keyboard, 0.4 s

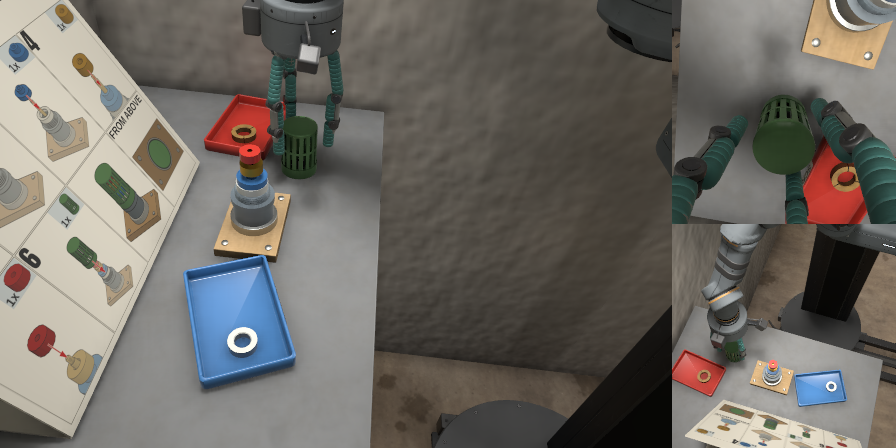R -26 419 613, 0 100 0, -63 0 -77, 70. Base. Camera 485, 5 70 71, 100 -7 0

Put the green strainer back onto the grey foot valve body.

> x30
